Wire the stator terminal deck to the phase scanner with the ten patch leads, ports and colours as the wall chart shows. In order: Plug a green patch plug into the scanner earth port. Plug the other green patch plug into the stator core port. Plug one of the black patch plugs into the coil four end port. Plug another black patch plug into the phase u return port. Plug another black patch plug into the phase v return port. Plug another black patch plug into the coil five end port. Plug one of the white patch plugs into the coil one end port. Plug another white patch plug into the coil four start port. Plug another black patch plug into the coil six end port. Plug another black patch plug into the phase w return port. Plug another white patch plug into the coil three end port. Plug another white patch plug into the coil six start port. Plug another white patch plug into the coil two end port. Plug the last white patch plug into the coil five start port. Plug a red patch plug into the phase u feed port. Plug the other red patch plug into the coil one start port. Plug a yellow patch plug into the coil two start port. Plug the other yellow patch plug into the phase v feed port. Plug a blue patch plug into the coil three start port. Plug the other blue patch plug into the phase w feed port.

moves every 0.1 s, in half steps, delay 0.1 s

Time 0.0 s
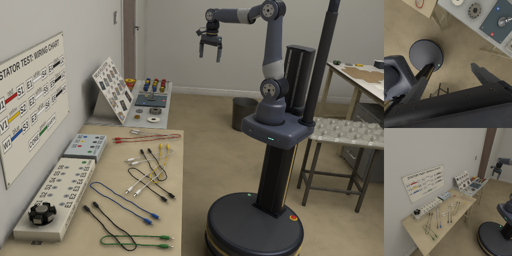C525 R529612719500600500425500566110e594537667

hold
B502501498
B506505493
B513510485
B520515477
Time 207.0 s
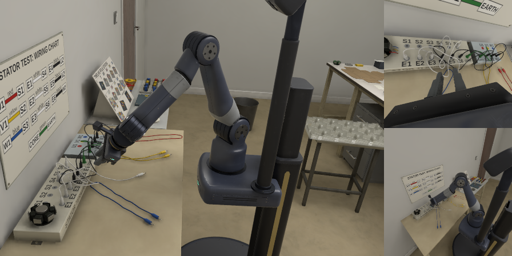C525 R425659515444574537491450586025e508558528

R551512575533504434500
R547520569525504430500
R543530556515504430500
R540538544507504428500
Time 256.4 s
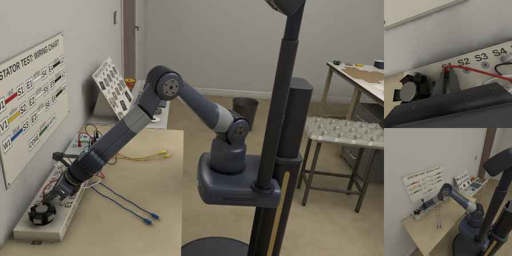C525 R387685484429571499499500600010e481585516

hold
R502496502500500500500
hold
R508492502
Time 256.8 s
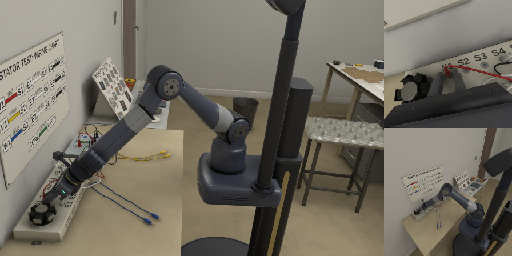C525 R387684484429571500499500600025e481585516

R520482502
R532464502
R546446501
R552428503500500498500
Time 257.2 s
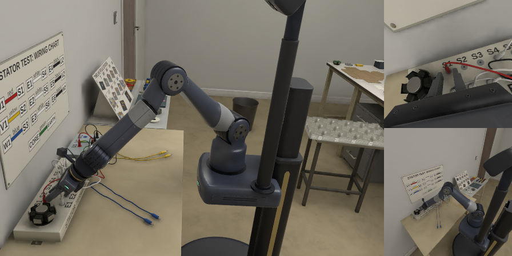C525 R392679484429571500499500600025e484581517

R550416507502500496500
R554422527506498490500
R559446557510496480500
R563470583514496472500
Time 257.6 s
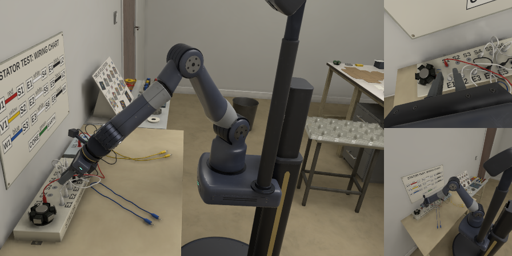C525 R403663488433574501498497600025e496567522

R565490593518494466500
R567498597520490460500
R567500595520490456500
R569498595519490454500
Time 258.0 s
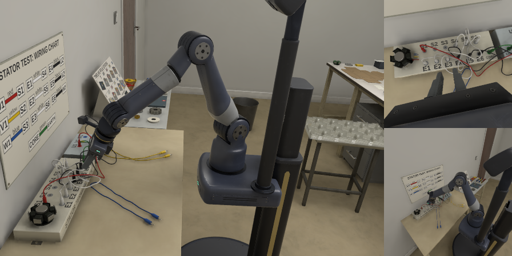C525 R415660505451587508491486599025e504559532

R569498597519490454500
R569496599519488454500
R569494597517488454500
R569494597515490454500
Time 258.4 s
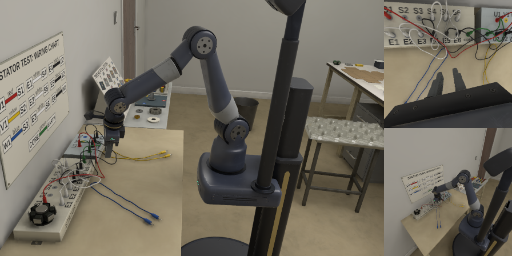C525 R430660526480596518477478595025e507555540

R569494597515490454500
R569498597513488454500
R569506597513488454500
R567516595511490452500
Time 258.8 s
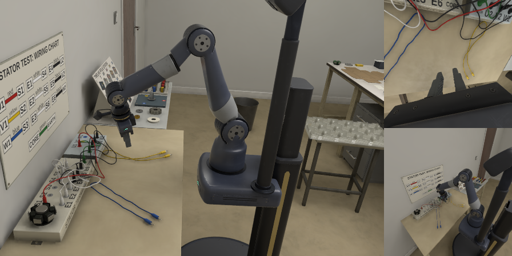C525 R447659549515595528459480589025e507555546

R565524591511490452500
R563538587509490454500
R559550581506492456500
R551558575506494462500
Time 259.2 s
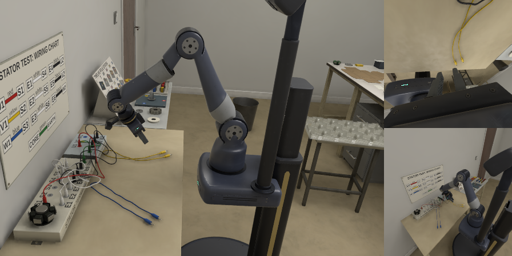C525 R461666568543583536447491584025e499559550

R543564564504494470500
R537562552502496480500
R528552536502498490500
R518540524
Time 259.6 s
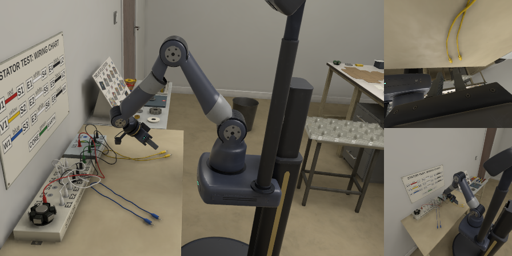C525 R470679581557572540443500582025e486568556

R512526514
R508516510500500500500
R504508506
hold
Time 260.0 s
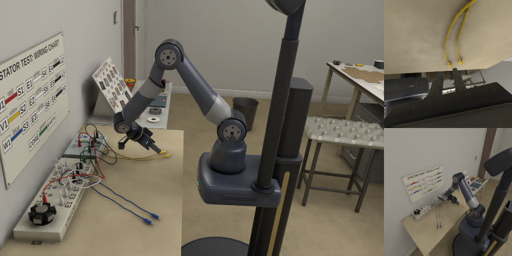C525 R472685584558571540443500582025e482571558

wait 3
R500502500
R500502498
hold
R502500500
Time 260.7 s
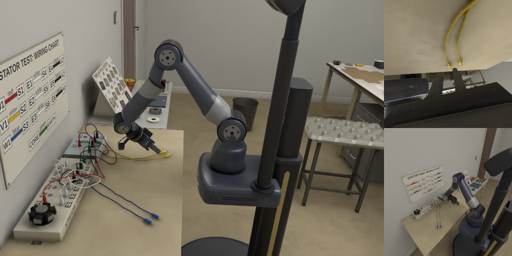C525 R472686584558571540443500582025e482572558

hold
hold
R510504506500498500500
R520510514
R530518524500496500500
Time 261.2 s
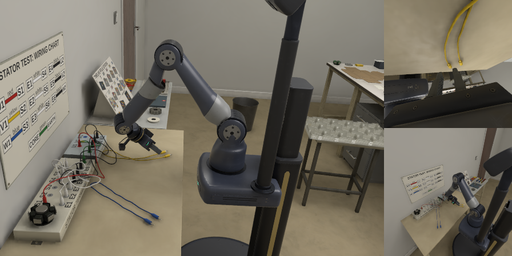C525 R473686585558571541442500582025e482572558

R538524530500494500500
R540530528
R534534526500496500500
R520530516
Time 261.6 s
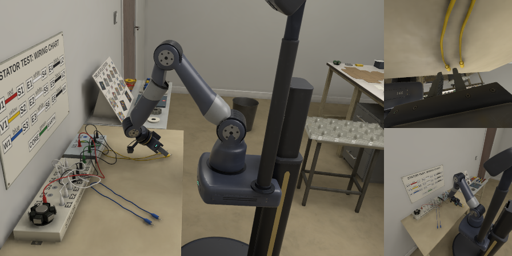C525 R481693591557571542440500580025e481573562

R510522506
R504512502
hold
R500504500500500500475
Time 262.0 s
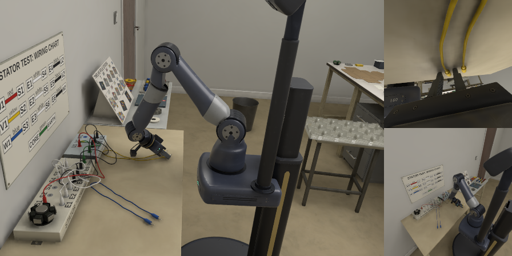C525 R482696592556570543439500579025e478576563

hold
hold
R502504502
hold
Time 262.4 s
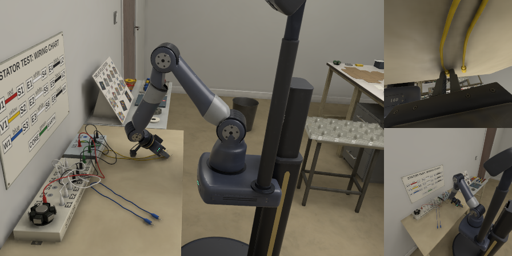C525 R482696592557570543439500579010e478576563

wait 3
R500490498
R498472492
R498450476500500502500
R500440456500502504500
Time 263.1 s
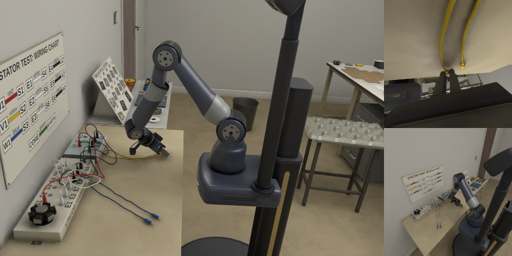C525 R482694591556570543439500579010e480574562

R507444434500502510500
R513452418500504516500
R519466406500506522500
R517480404498508528500
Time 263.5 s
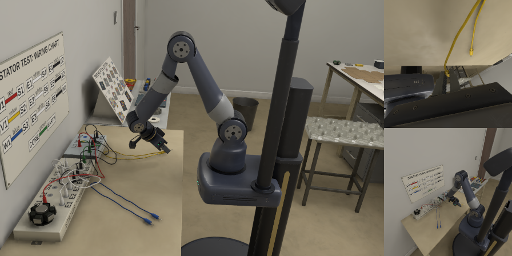C525 R483681575550576543441493581010e492563553

R503484400498510536500
R487482398498512540500
R469482404496512540500
R451482409494512540500
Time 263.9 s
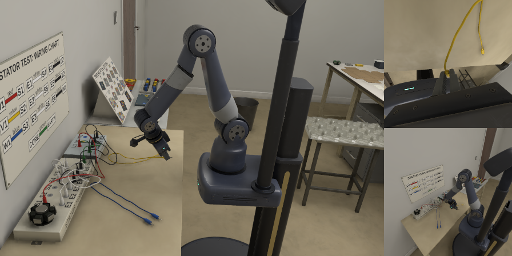C525 R483677553530587539451479584010e507555544

R437480415494512540500
R429478419492514540500
R421478423492514540500
R417478429490512540500
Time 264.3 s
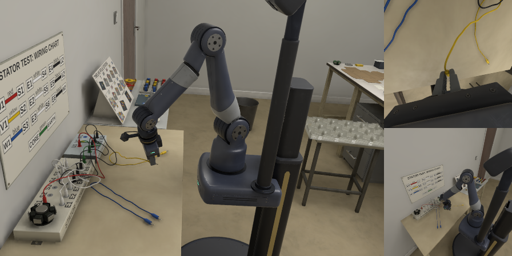C525 R469672534506594533467471590010e514552540

R413478431490512540500
R413476437490512538500
R409476439488512538500
R409478441488512540500
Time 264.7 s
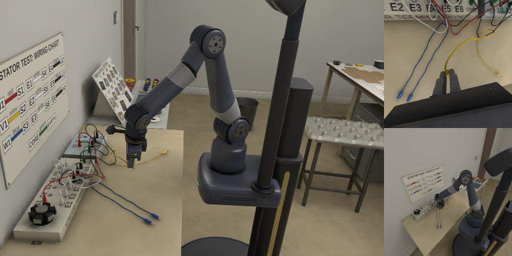C525 R449667519482595526484471594010e514553536

R407480441486512540500
R405482443486512538500
R403482449484510538500
R401486451484510538500
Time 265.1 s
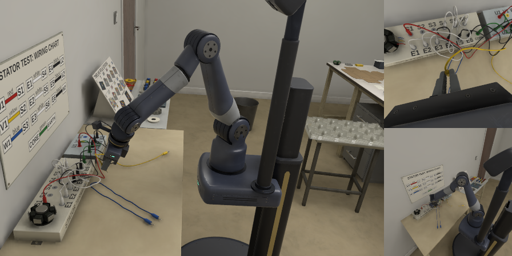C525 R429663506458588520501479598010e509556531

R400492457484510536500
R396502465484508534500
R396514479486506530500
R400528489488504524500
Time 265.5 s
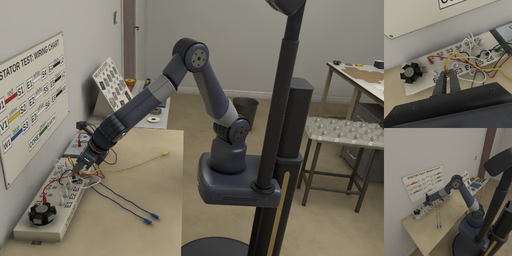C525 R409662497440579514511491599010e500563525

R414540497492502516500
R430550501496502510500
R456552506
R480546506
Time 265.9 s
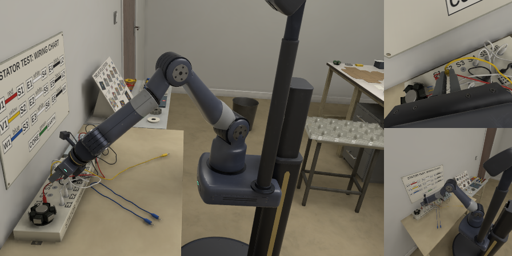C525 R390670495431571511515499599010e487574521

R494532506
R498522504
R500510504
R500504504
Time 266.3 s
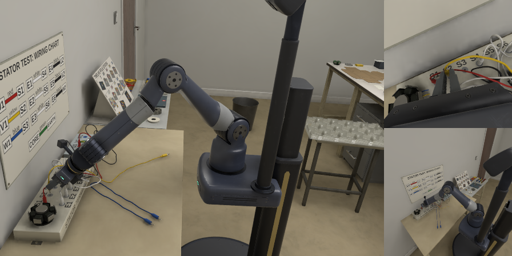C525 R387678495430571511515500599010e483580520

hold
hold
R502498502
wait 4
R502496504
hold
hold
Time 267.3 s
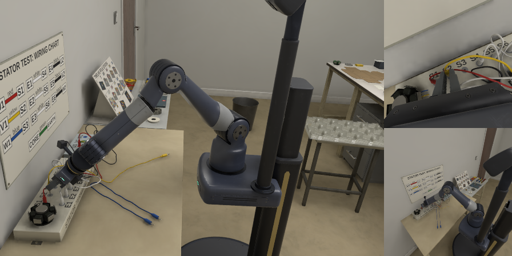C525 R387679496430571511515499599010e483580520

hold
R502504502
R500508502
R500510502
R502510504
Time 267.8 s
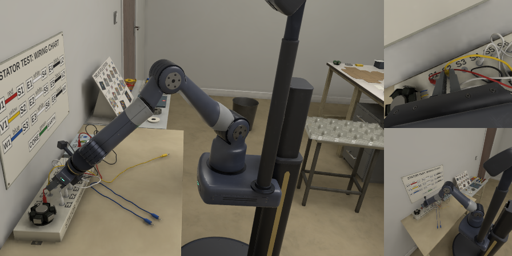C525 R387680496430571511515499599010e482581520

R502510502
R502510504
R502508504
hold
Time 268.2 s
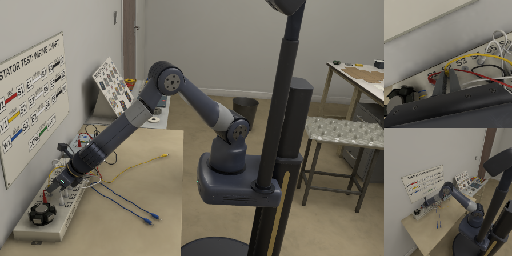C525 R387682495430571510514500599010e481582519

hold
R502512504
R502522504
R502526504
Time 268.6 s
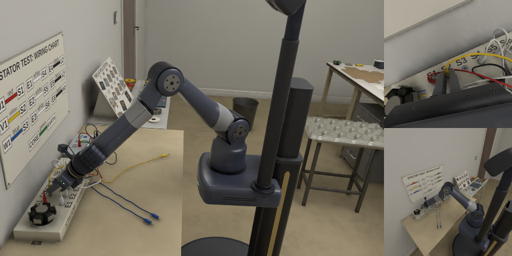C525 R387682495430570510515500599010e481582519

R502526504
R502526504
hold
hold
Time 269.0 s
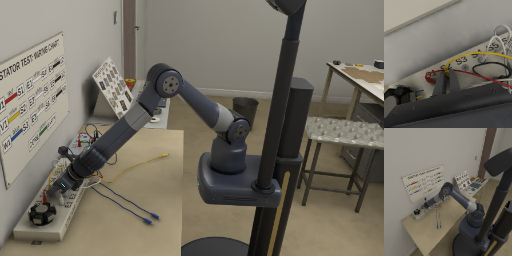C525 R387684495429570511515500599010e480584518

R502508504
R502498504
R502496504
hold
hold
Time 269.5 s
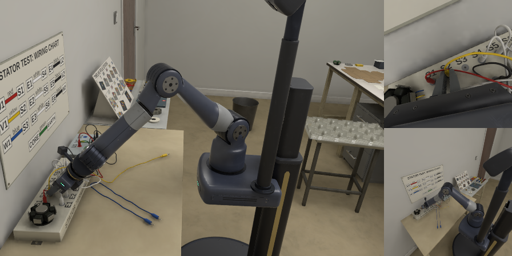C525 R386684495430571510514500599010e480583519

R504496504500500500516
hold
hold
hold
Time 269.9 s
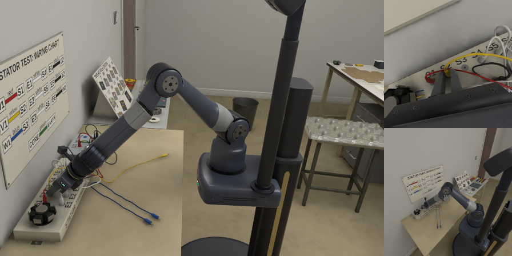C525 R387684496430571510514500599014e481583519

hold
hold
R506492500
R516482500
R530468498
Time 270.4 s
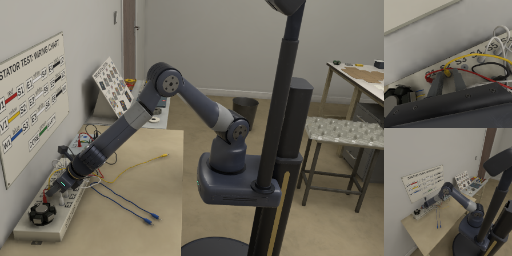C525 R387684496430571511515500599026e481583519

R544450494
R550432495
R548418497502500496500
R550424515506498490500
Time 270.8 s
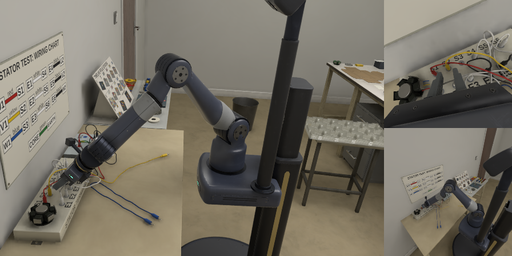C525 R395674495430571510514500599026e489574520

R558440545510496482500
R561464571514494472500
R565484585518490464500
R567496591520488458500
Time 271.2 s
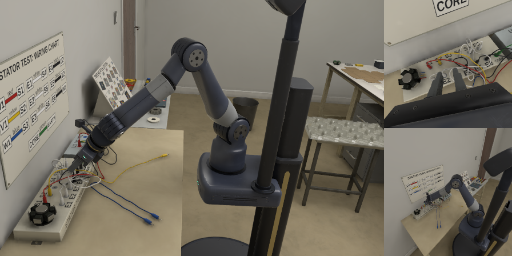C525 R407661503439578514511491599026e500562528

R569498593521486454500
R567498591519486452500
R567500591519486452500
R567498591517484454500
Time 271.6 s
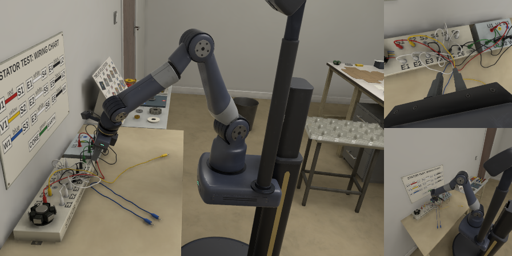C525 R422660522465591522495475597026e505557537

R569496591515484452500
R569494589513486452500
R567496591513486452500
R569500591511484450500
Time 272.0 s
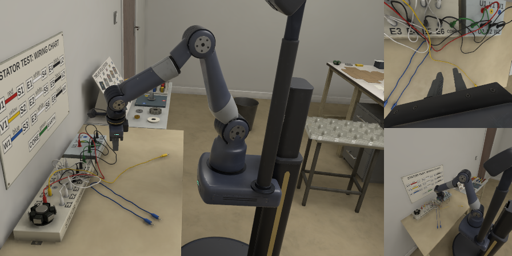C525 R436659541495595530473470592026e506555543

R569508591509484450500
R565520587507486450500
R563530585507486450500
R559542581505486452500
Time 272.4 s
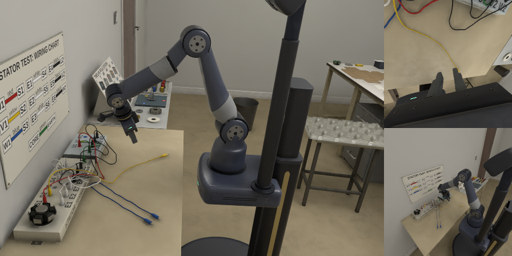C525 R451661561525590537453478585026e502557548

R557554575503488454500
R551562565502490460500
R541564554502492470500
R532558542500496482500
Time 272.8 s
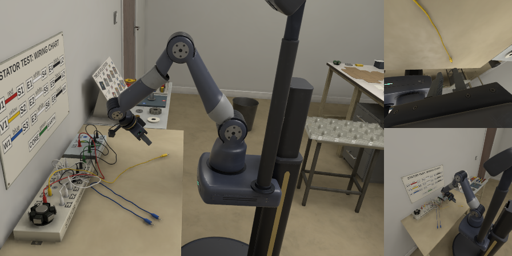C525 R463673577550576542440495580026e490565553

R524548530500498492500
R516536520500498496500
R510524512
R506514508
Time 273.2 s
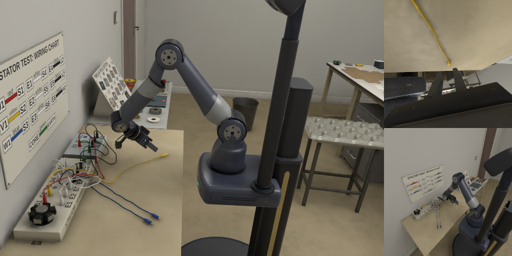C525 R468684584556571543438500579026e482571557

R504508504
hold
hold
hold
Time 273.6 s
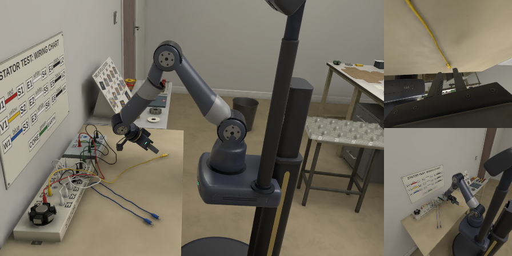C525 R469686585556571544438500579026e481573557

hold
hold
hold
R502500498
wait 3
R508504508
R518510514
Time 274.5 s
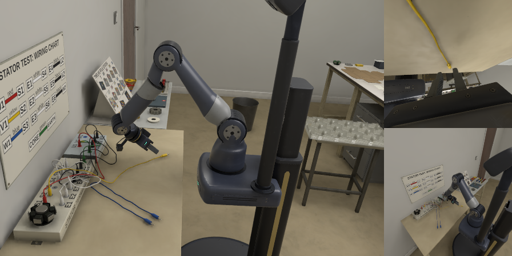C525 R469686585556571544438500579026e481573557

R530516522500502500500
R536524530
R536530530
R532532524
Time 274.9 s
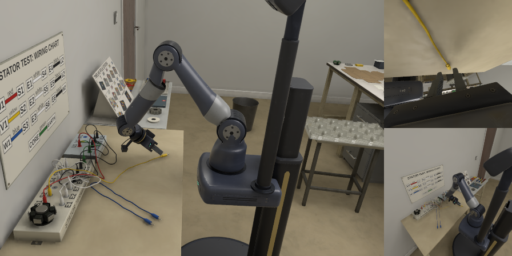C525 R474690589556571543439500579026e480573561

R520528514
R510522506
R504512502
hold
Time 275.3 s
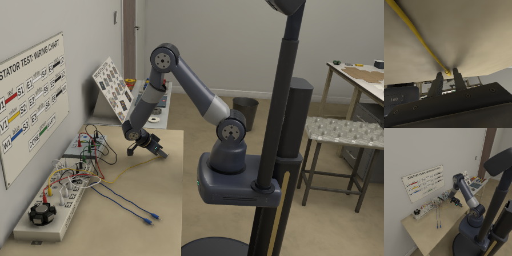C525 R479696593556571543439500579026e478576563

R502504500500502500500
R502504500500502500474
hold
hold
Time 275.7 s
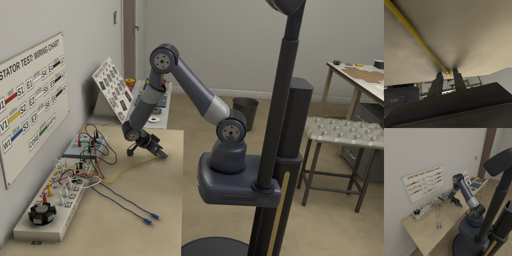C525 R479696593557570543439500579026e477577563

hold
hold
hold
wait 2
R498488502
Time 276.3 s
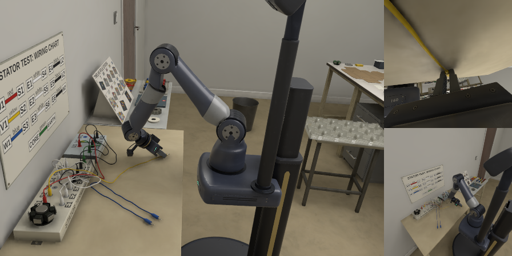C525 R479696593557570543439500580009e477577563

R490470502498500502500
R476448502498500504500
R462430500496500506500
R444422495492500516500
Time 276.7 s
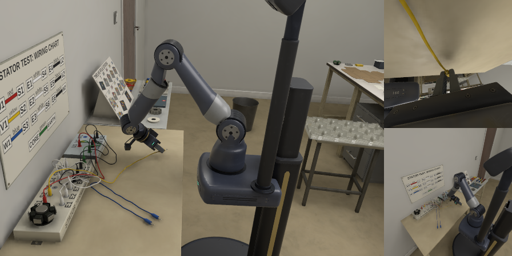C525 R475688593555572542439500580009e481573563

R434424491486502526500
R424426489480502536500
R416430489478504542500
R412434487476504544500
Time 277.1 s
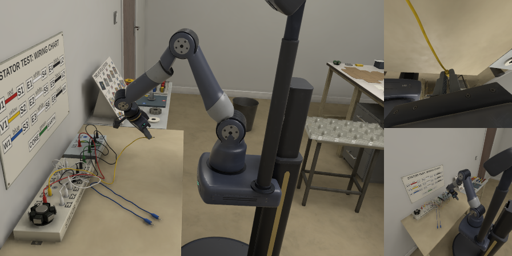C525 R461673591541585534440497580009e494562562

R410436487473504546500
R404436491471504546500
R402440497471504546500
R400448511471504546500
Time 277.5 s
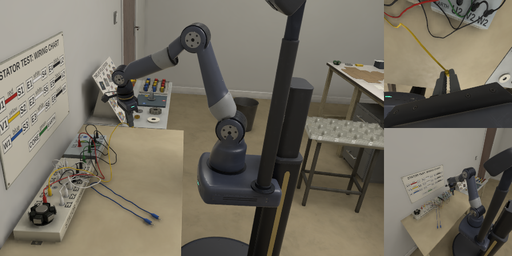C525 R441659588511598515445494583010e504556564

R402464525472504544500
R411492549471504546500
R425520567471504546500
R429538567469504546500
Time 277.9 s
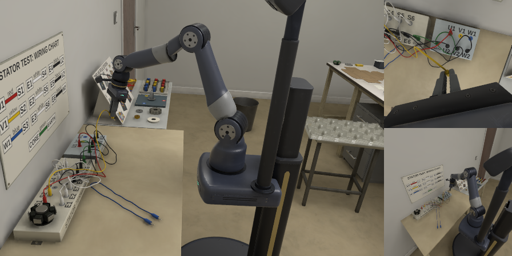C525 R420651594478597493449494586010e504557570

R425548553470504544500
R414548523474504540500
R408546493476504536500
R416552475482502526500
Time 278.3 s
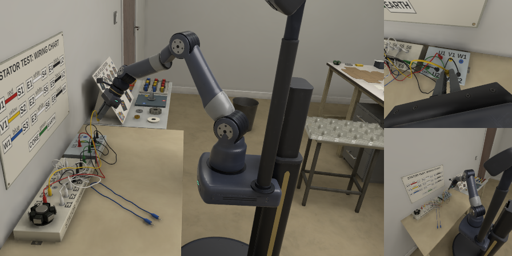C525 R399661604446579473453498588010e495567584

R430560473488500516500
R454560479494500508500
R480554488
R494540492
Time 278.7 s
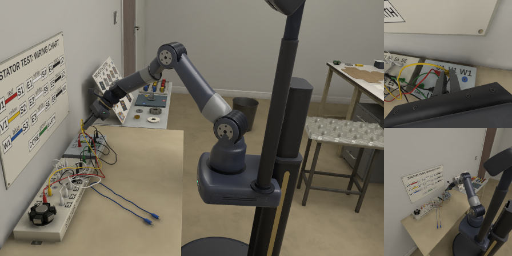C525 R387671600438571467453500588010e483579588

R500526494
R502514498
hold
hold
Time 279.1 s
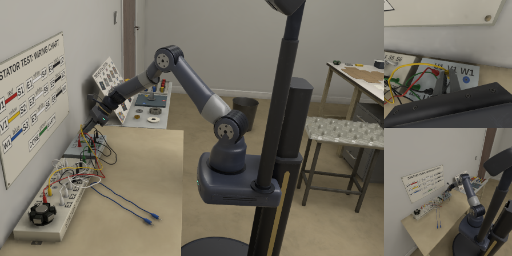C525 R385678599438571467454500589010e481583588

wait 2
R500506498
R500512496
R500512498
R502510500
